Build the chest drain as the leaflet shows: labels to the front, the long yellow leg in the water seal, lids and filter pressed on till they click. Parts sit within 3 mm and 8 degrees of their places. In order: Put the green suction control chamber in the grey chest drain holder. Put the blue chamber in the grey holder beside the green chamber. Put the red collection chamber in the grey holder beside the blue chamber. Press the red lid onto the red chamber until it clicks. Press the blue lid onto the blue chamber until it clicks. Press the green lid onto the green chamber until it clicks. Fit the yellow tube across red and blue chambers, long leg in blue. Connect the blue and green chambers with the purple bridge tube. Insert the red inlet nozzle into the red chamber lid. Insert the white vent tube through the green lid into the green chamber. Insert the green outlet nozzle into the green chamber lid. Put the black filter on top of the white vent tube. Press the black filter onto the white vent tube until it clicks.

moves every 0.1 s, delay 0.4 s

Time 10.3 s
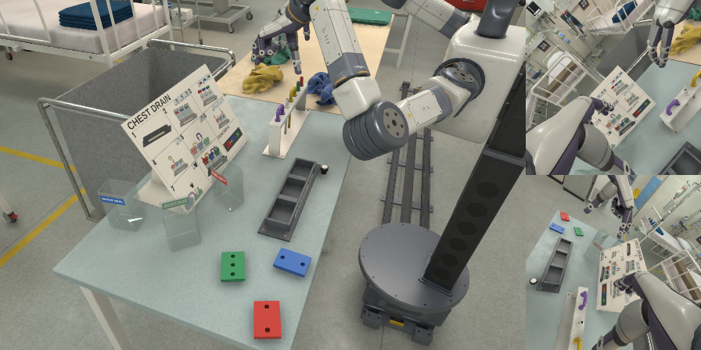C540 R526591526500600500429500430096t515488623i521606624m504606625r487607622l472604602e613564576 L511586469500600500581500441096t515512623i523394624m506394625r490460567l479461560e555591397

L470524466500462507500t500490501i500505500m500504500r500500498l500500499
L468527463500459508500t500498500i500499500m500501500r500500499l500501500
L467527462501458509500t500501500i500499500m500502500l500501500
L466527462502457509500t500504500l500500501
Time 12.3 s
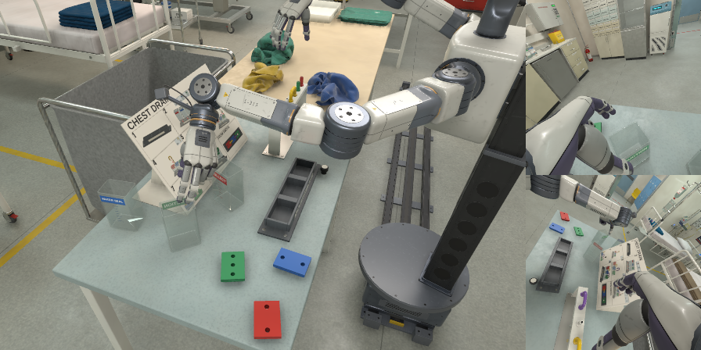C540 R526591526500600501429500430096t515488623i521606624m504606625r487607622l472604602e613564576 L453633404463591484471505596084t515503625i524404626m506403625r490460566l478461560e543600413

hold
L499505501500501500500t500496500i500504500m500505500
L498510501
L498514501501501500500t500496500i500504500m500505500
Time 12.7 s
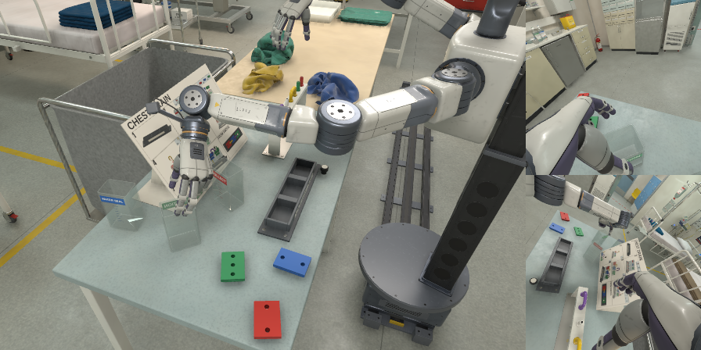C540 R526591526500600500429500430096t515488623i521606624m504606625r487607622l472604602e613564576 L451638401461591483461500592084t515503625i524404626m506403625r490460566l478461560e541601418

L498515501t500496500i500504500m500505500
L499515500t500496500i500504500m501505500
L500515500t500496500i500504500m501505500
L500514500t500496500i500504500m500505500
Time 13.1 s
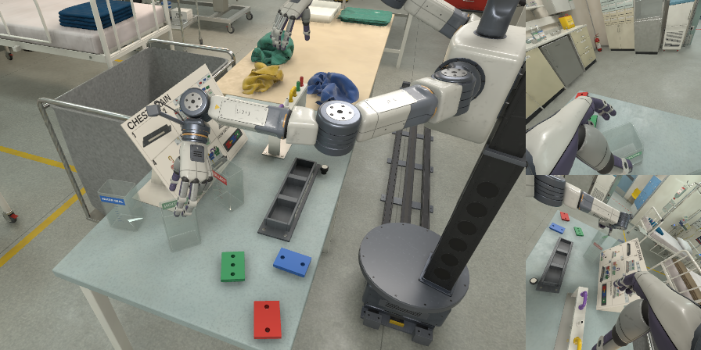C540 R526591526500600500429500430096t515488623i521606624m504606625r487607622l472604602e613564576 L451641402461591484462500593077t515499625i524407626m506407625r490460566l478461560e541602418

L500513500t500496500i500504500m500505500
L500508500i500504500m500505500
Lt500496500i500504500m500505500
Li500504500m500505500
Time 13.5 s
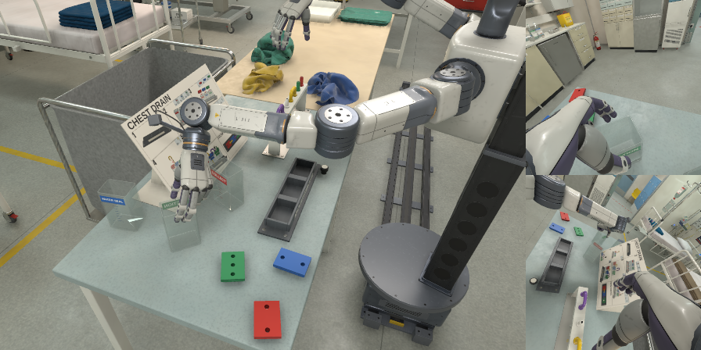C540 R526591526500600500429500430096t515488623i521606624m504606625r487607622l472604602e613564576 L450647402461591485462499593067t515495625i524412626m507413625r490460566l478461560e541604418

Lt500496500i500505500m500505500
Lt500496500i500505500m500501500
Lt500501500i500505500
Lt500499500i500501500m500501500
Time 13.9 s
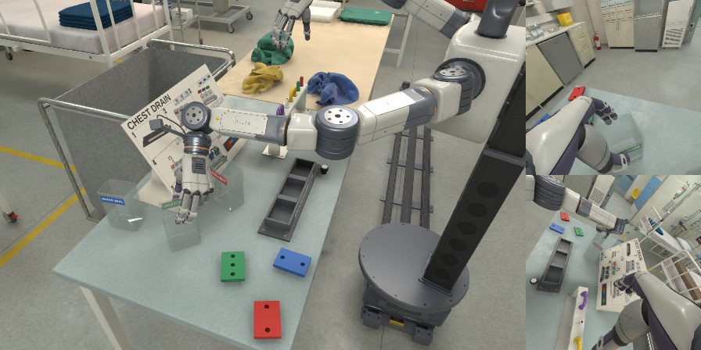C540 R526591526500600500429500430096t515488623i521606624m504606625r487607622l472604602e613564576 L451649402461591484462500593057t515490625i524417626m506419625r490460566l478461560e541605418

Lt500491499i500504499m500506499r500500499l500500498
Lt501481498i499507499m499509498r500500497l501500497
Lt501477496i499510498m499511497
Lt501478497r500500497l501499497
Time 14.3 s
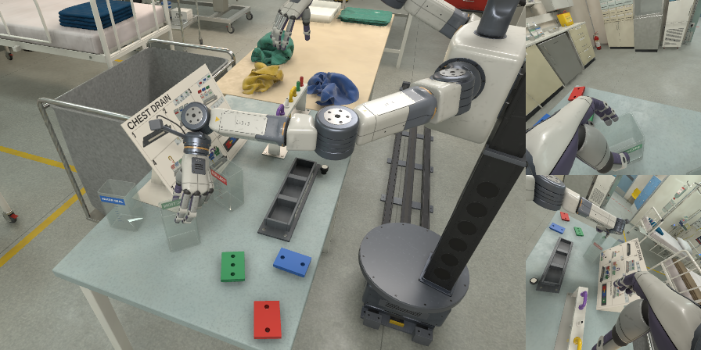C540 R526591526500600500429500430096t515488623i521606624m504606625r487607622l472604602e613564576 L451649402461591484462500593054t515490625i524421626m507420626r490460566l478461560e541605418

Lt501477496i499512498m500512497r500500497
Ll501500498
Lr500500497l500500498
hold
Lr500499497l500500498
hold
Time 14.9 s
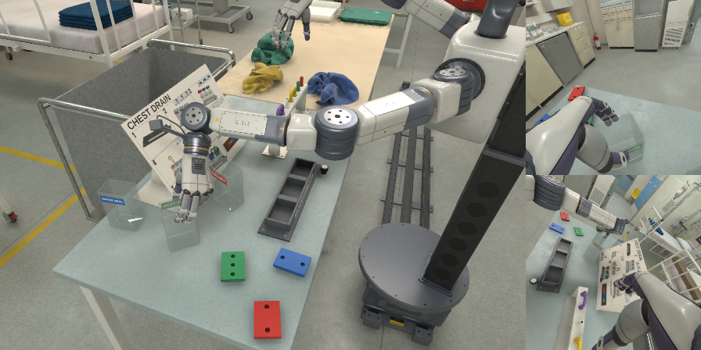C540 R526591526500600500429500430096t515488623i521606624m504606625r487607622l472604602e613564576 L450649402461591485462500593051t516488624i524422625m506422625r490460562l479460556e541605418

Lr500499497l500499498
hold
hold
Lt500477496r499499499l500499499
L499501499
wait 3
L500494500
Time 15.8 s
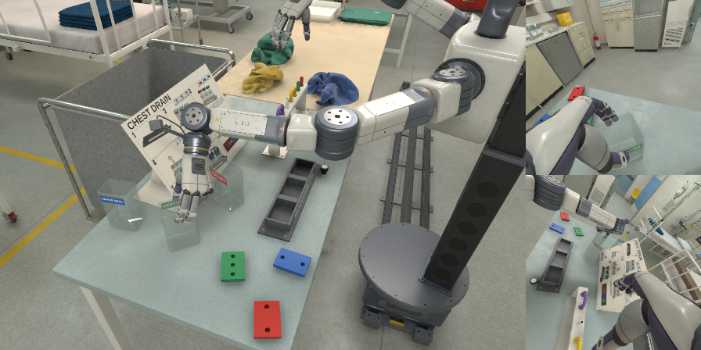C540 R526591526500600500429500430096t515488623i521606624m504606625r487607622l472604602e613564576 L450649402461591485462499593051t516488624i524422625m507422625r490458557l478459552e541605418

L501486500499501499500
L505475501499503499500
L511467502499506498500
L524464505499513495500
L537467507498521492500
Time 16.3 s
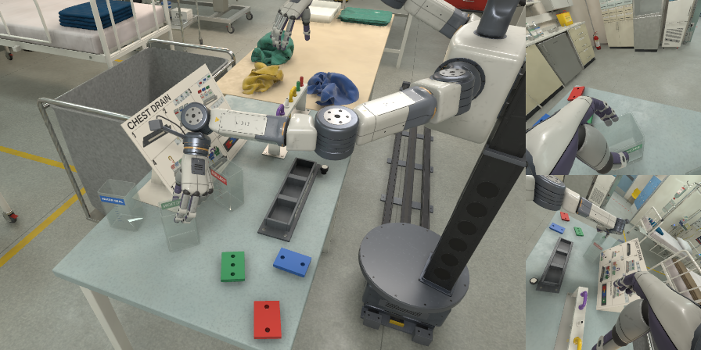C540 R526591526500600500429500430096t515488623i521606624m504606625r487607622l472604602e613564576 L450649402461591485462499593051t515488624i524422625m507422625r490458556l478458551e541605418

L548477509497527490500
L554486510497530490500
L556494511498532490500
L557498513499533490500
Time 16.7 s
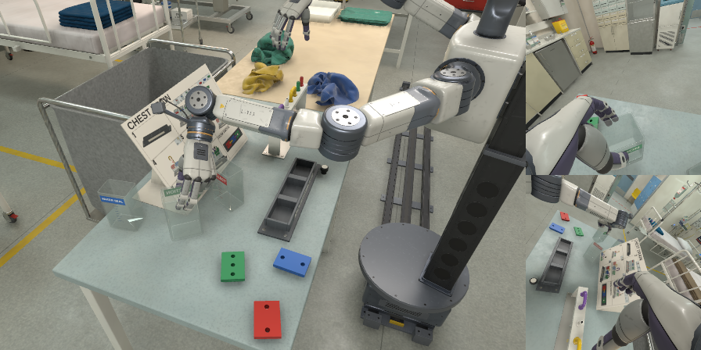C540 R526591526500600500429500430096t515488623i521606624m504606625r487607622l472604602e613564576 L455637403463592487471502596051t515488624i524422625m507422625r490458556l478458551e545602411

L555501516500534491500t502477496r500499499
L554502520502535492500e552492467
L551502525503536493500e550497473
L548502530504537494500
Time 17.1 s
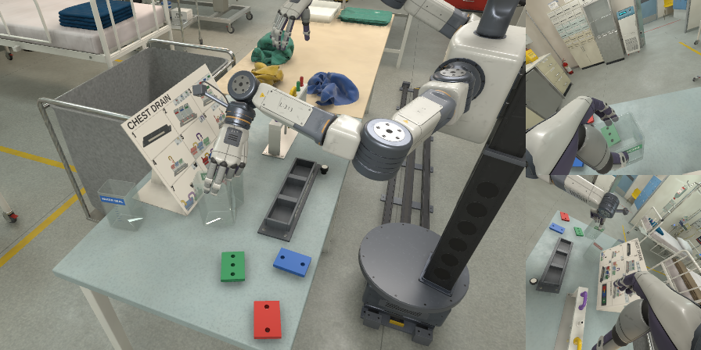C540 R526591526500600500429500430096t515488623i521606624m504606625r487607622l472604602e613564576 L475631407471596496511508599051t515488624i524422625m507422625r490458556l478458551e562598390

L545502536504538495500
L540501540505538496500
L534501545507537497500
L530501549508537498500e517507495
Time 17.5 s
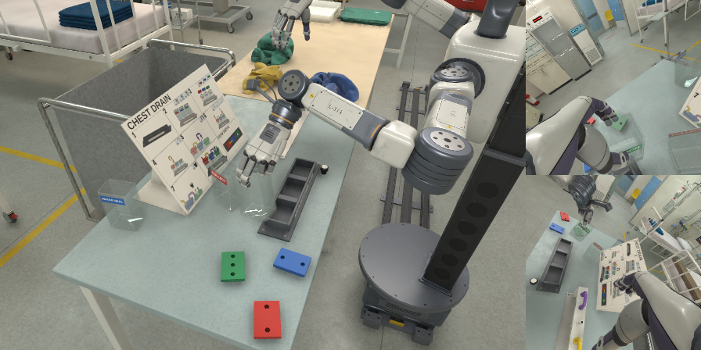C540 R526591526500600500429500430096t515488623i521606624m504606625r487607622l472604602e613564576 L497631415482598507555504584051t515488624i524422625m507422625r490457556l478458551e581595377

L526502551509535499500
L523502553510534501500
L521503552510532502500
L520504551511531502500
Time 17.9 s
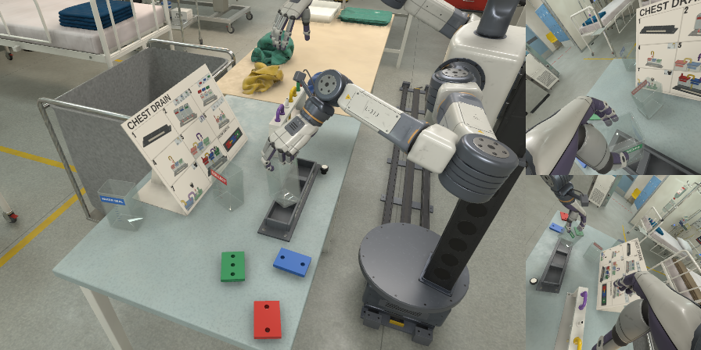C540 R526591526500600500429500430096t515488623i521606624m504606625r487607622l472604602e613564576 L514632430495598519589496546051t515488624i524422625m507422625r490457556l478458551e596594372

L517506545510527502500e491506501
L514508538509523502500
L510510527507515502500
L506511516505509501500
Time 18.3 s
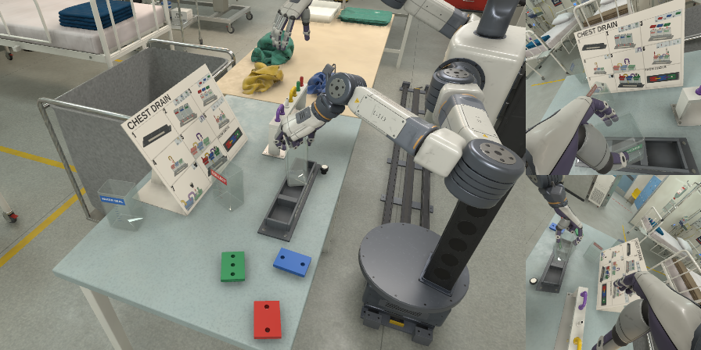C540 R526591526500600500429500430096t515488623i521606624m504606625r487607622l472604602e613564576 L524633451506595530600494500051t515488624i524422625m507422625r490457556l478458551e598596371

L503508508
hold
hold
hold
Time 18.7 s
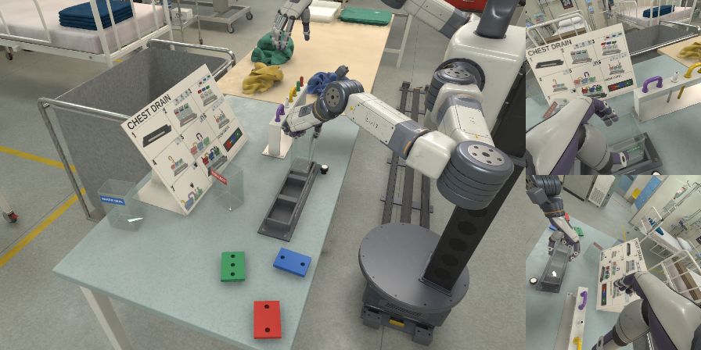C540 R526591526500600501429500430096t515488623i521606624m504606625r487607622l472604602e613564576 L530636466514592538595498469051t515488624i524422625m507422625r490457556l478458551e595598372

hold
hold
L500498500
hold
L500499500t503477496
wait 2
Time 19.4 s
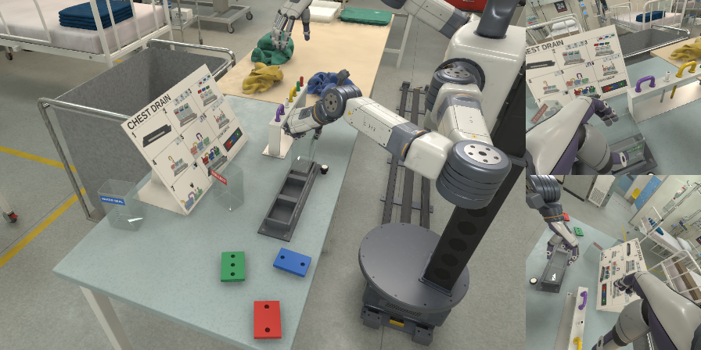C540 R526591526500600500429500430096t515488623i521606624m504606625r487607622l472604602e613564576 L531638469515591539594499465051t515488624i524422625m507422625r490457556l478458551e594598372

L500504499499500501500
L501507498
L501506498
hold
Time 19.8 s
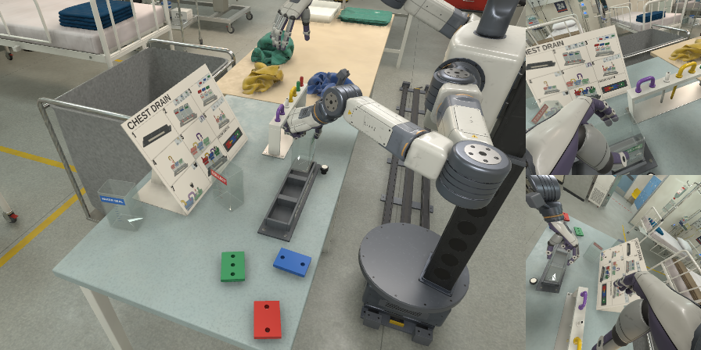C540 R526591526500600500429500430096t515488623i521606624m504606625r487607622l472604602e613564576 L531638469515591539594499465051t516488624i524422625m507422625r490457556l478458551e594598372

hold
hold
L500500500
L500501500499499499500t500477496
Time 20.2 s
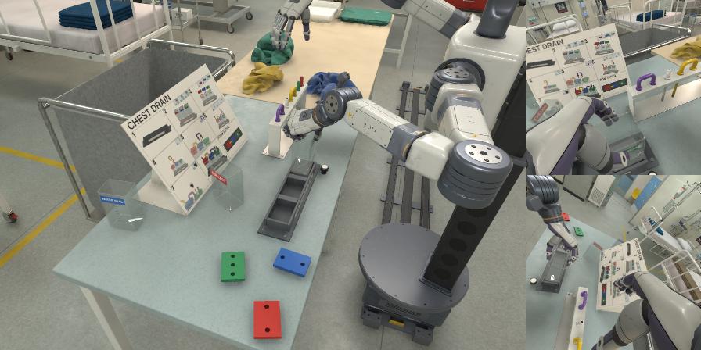C540 R526591526500600500429500430096t515488623i521606624m504606625r487607622l472604602e613564576 L531640468514591538594500465051t516488624i524422625m507422625r490457556l478458551e595597372

L500503500
L500505500
L500507500
L500509500
L500511500
L500513500
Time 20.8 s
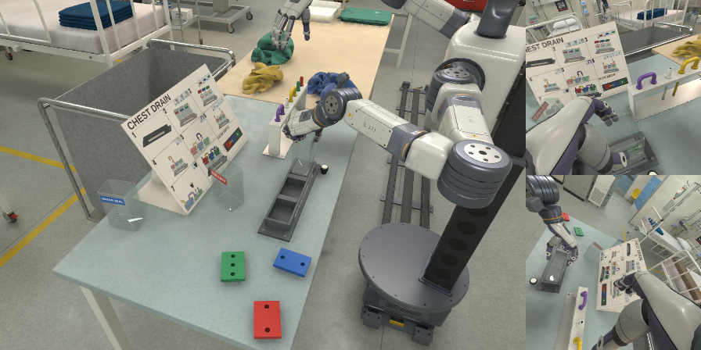C540 R526591526500600500429500430096t515488623i521606624m504606625r487607622l472604602e613564576 L531640468515591538594499466051t516488624i524422625m507422625r490457556l478458551e594597372

L500512500
L500509500
hold
hold
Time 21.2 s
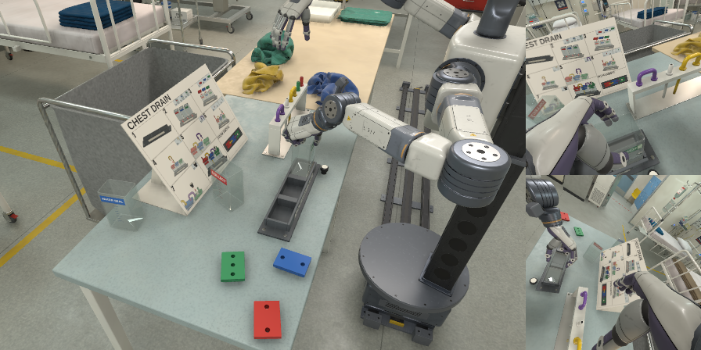C540 R526591526500600500429500430096t515488623i521606624m504606625r487607622l472604602e613564576 L531644468515591538594499466051t515488624i524422625m507422625r490457556l478458551e594597372

hold
hold
Lt501488499i499506500m500506499
L500502500t500499500i500500501m500501500
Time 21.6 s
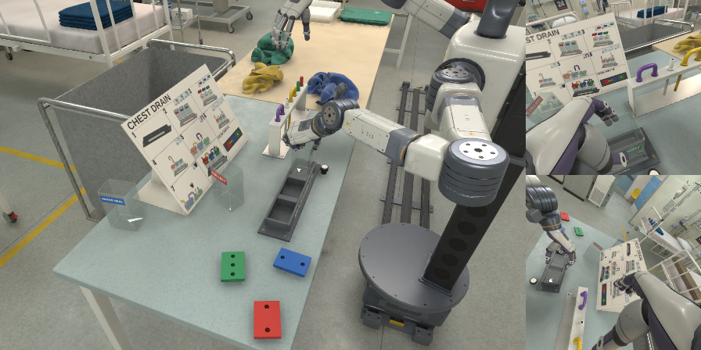C540 R526591526500600500429500430096t515488623i521606624m504606625r487607622l472604602e613564576 L531647468515591538594499466051t515488624i524423625m507422625r490457556l478458551e594596372

Lt500502500i500498500m500498500
Lt500504500i500496500m500496500
L500501500t500509500i500489499m500489500r500501502l500501501
Lt500516500i500483500m500483500r500502507l500501503
Lt500511500i500487500r500503508
Lt500504500m500493500r500503507l501502506
Lr500500508l501500503
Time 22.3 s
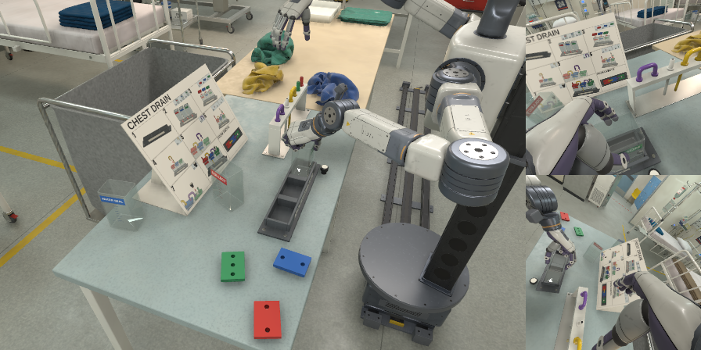C540 R526591526500600500429500430096t515488623i521606624m504606625r487607622l472604602e613564576 L531647468514591538594499466056t515491624i524420625m507420625r490457556l478458551e594596372

Ll500499503
L500497501r500498505l500500502
L500490501e500504500
L500480501e500506500
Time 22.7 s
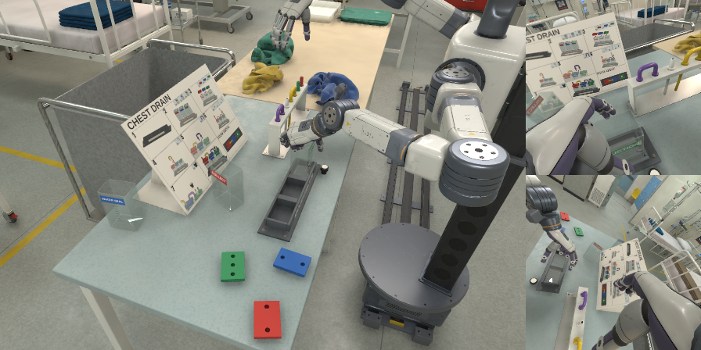C540 R526591526500600500429500430096t515488623i521606624m504606625r487607622l472604602e613564576 L531647468514591538594499466085t515504624i524404626m507404625r490461563l478460555e594596372

L499471500r500500499l501500501
L492467494499497501500r500500498l501500501
L480467487498492502500
L468471479497487504500r500500498
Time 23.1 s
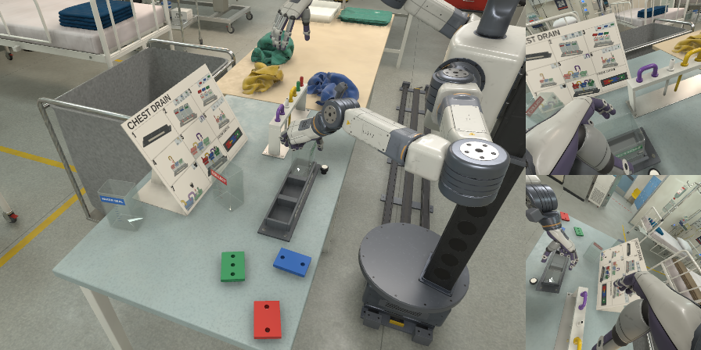C540 R526591526500600500429500430096t515488623i521606624m504606625r487607622l472604602e613564576 L531646468515591538594499466084t515503624i524404626m507403625r490460570l478460559e594597372

L459480474497483505500r500500498
L454488471497481505500
L453493470497480505500e487500504
L452495469498480506500e487502504
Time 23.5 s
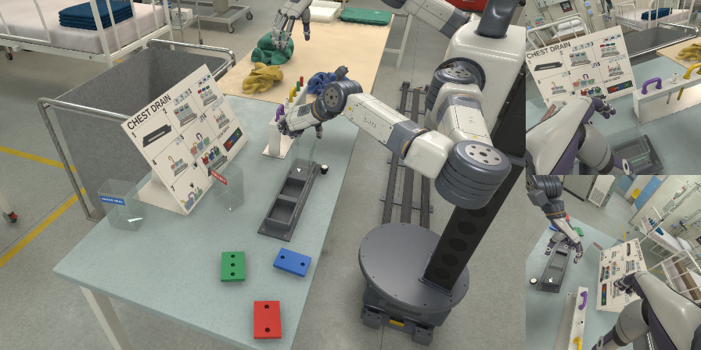C540 R526591526500600500429500430096t515488623i521606624m504606625r487607622l472604602e613564576 L528634466512592537596500471084t515503624i524404626m507403625r490459568l479461560e593598372

L451496469499480507500
L451497468499479507500
L451497468500479507500
L452498469501480507500
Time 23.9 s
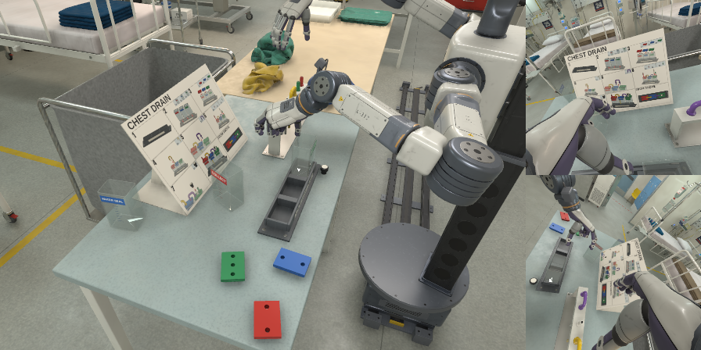C540 R526591526500600500429500430096t515488623i521606624m504606625r487607622l472604602e613564576 L510628455497594534600505495084t515503624i524404626m507403625r490459567l479461560e590597374

L451498469502480508500
L451499470503480508500
L451500470505480508500
L451501470506481509500
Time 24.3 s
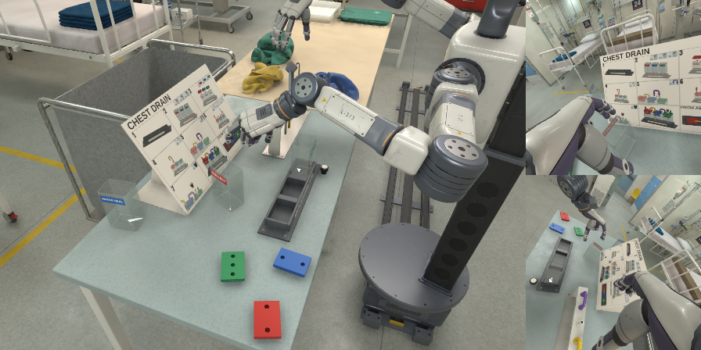C540 R526591526500600500429500430096t515488623i521606624m504606625r487607622l472604602e613564576 L490626442479593530596514523084t515503624i524404625m507403625r490459567l479461560e584597376

L451502470506481509500
L450504472507482509500
L449506473508483510500
L448509473509483511500
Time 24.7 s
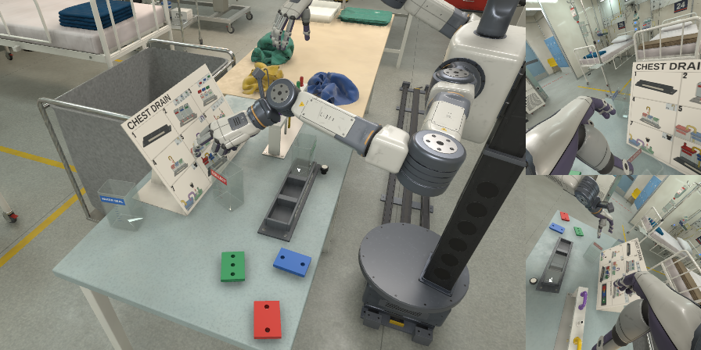C540 R526591526500600501429500430096t515488623i521606624m504606625r487607622l472604602e613564576 L470625429462589527585521549084t515503624i524404625m507403625r490459567l479461560e576597380

L449513475510484511500
L449517481513484511500
L449521490515483511500e463508540
L453522501516482510500e460509549
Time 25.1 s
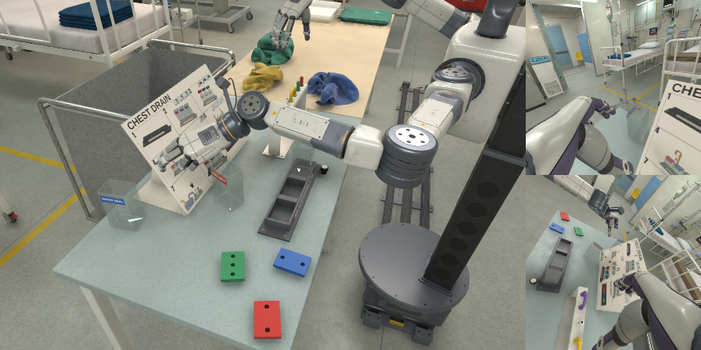C540 R526591526500600501429500430096t515488623i521606624m504606625r487607622l472604602e613564576 L449626418446581524567524570084t515503624i524404625m507403625r490459567l479461560e567597386

L460520512516482508500
L471518517515484505500
L481513518512487503500
L490508512508491502500
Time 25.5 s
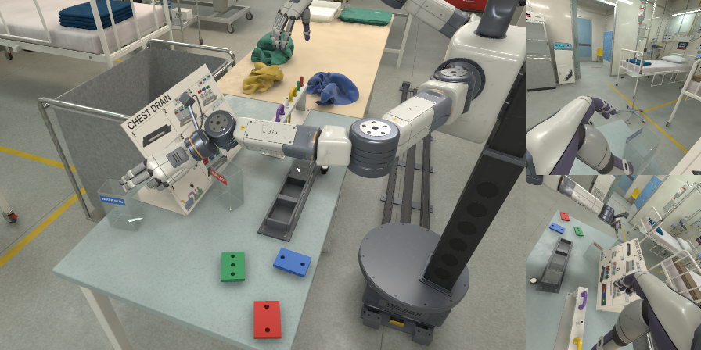C540 R526591526500600501429500430096t515488623i521606624m504606625r487607622l472604602e613564576 L428632410430568523546519587084t515503624i524404625m507403625r490459567l479461560e553600399

L496503506
L499501501
hold
hold
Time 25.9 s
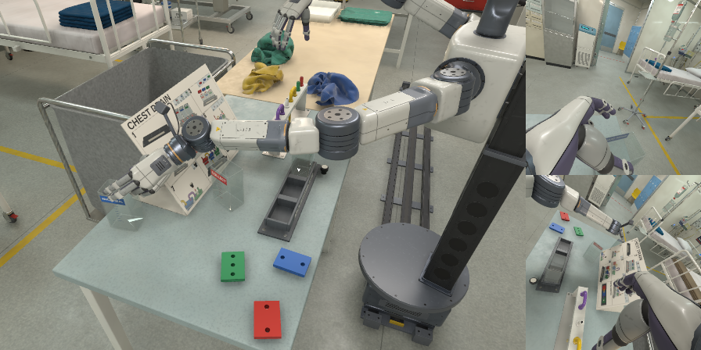C540 R526591526500600501429500430096t515488623i521606624m504606625r487607622l472604602e613564576 L415638415421558519525503597084t515503624i524404625m507403625r490459567l479461560e541604418

L500505500t500495500i500505500m499505500
L500510500
L499513500m500505500
L499514501t499496500i500504500m500505500
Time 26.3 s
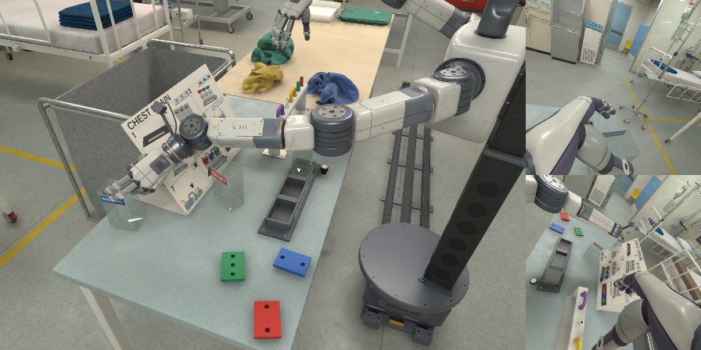C540 R526591526500600501429500430096t515488623i521606624m504606625r487607622l472604602e613564576 L414639416419556518522500598084t515503624i524404625m507403625r490459567l479461560e540605421

L499515501t499496500i500505500m500505500
L500515500t500496500m500505500
L500514500t500496500i500505500m500505500
L500512501t500496500i500505500m500505500
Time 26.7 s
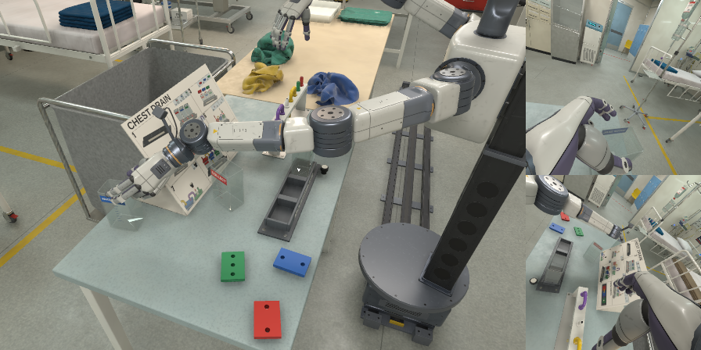C540 R526591526500600500429500430096t515488623i521606624m504606625r487607622l472604602e613564576 L414642416419556518522500598074t515498625i524409625m506409625r490459567l479461560e540606422

L500508500t500496500i500505500m500505500
Lt500496500i500505500m500505500
Lt500496500i500505500m500505500
Lt500496500i500505500m500505500
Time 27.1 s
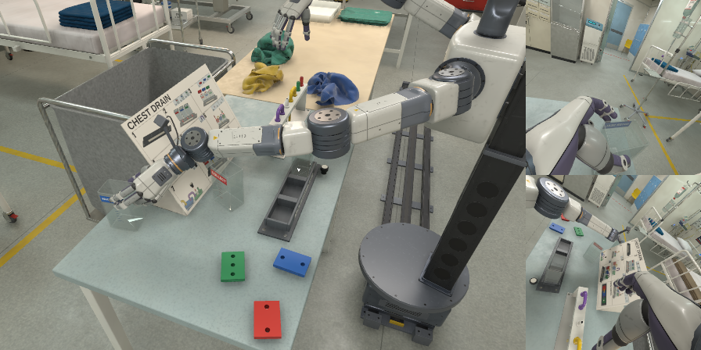C540 R526591526500600500429500430096t515488623i521606624m504606625r487607622l472604602e613564576 L414648416419556518522500598063t515493625i524415625m506415626r490459567l479461560e539609424

Lt500499500i500501500m500501500
Lt501491500i500503500m500503499r500500498l500500499
Lt501482498i499507499m500507498r500500497l500500497
Lt501477496i499510498m500510497r500500497
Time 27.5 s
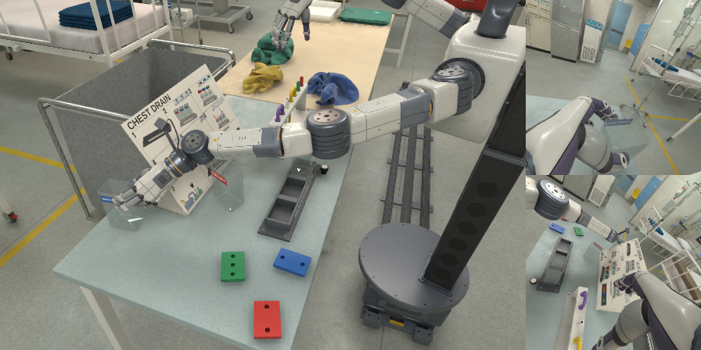C540 R526591526500600500429500430096t515488623i521606624m504606625r487607622l472604602e613564576 L414650416419556518522500598054t515490625i524421626m506421626r490459567l479461560e539610425

Lr500500497l501500497
Lt502478496i499513498m500513497r500500497
Lr500500497l501499498
L501496500r500500497l500500498
L502490498501499500500
L509485494502497499500i499511498m499511497r500499497l500500498
L522484491501494499500
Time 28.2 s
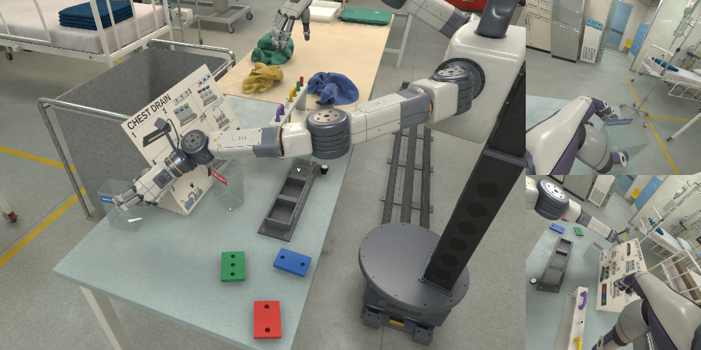C540 R526591526500600500429500430096t515488623i521606624m504606625r487607622l472604602e613564576 L414650416419556518522500598051t515487624i524422625m506422625r490460562l479460556e539610425

L537487488499493498500
L549490487496492498500t502477497i499511499r500499498l500499499e526486451
L555494488494491498500e528488456
L558497491494489499500e525490464
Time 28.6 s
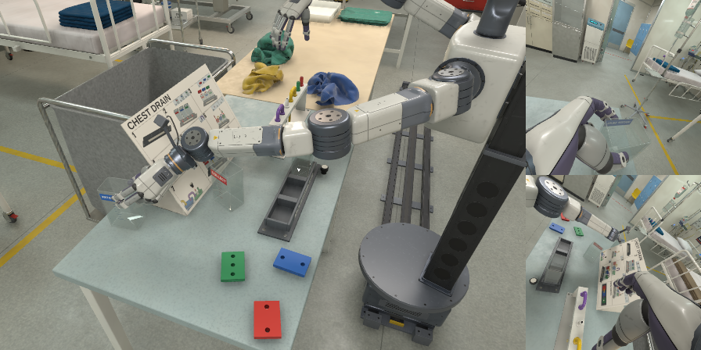C540 R526591526500600500429500430096t515488623i521606624m504606625r487607622l472604602e613564576 L415647416419556517520499598051t515488624i524422625m506422625r490460559l479460553e540608422

L559500493497487499500r499499499l500499499
L559502495501483500500
L549503496502484500500
L530503498502489500500
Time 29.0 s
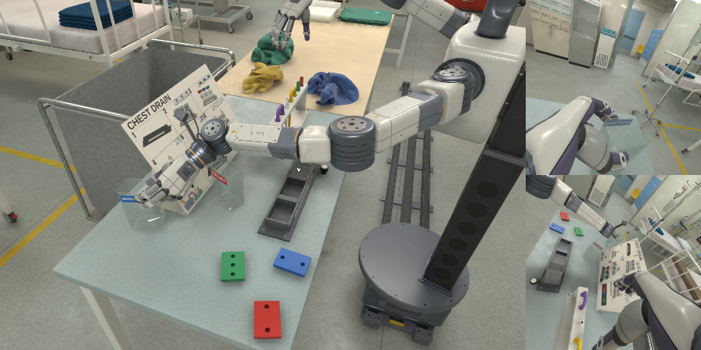C540 R526591526500600500429500430096t515488623i521606624m504606625r487607622l472604602e613564576 L432642410419559506509503600051t515488624i523422625m506422625r490458557l479459552e549604404

L514503500502494500500
L508503500502496500500
L508502500502496501500
L508501500501496501500
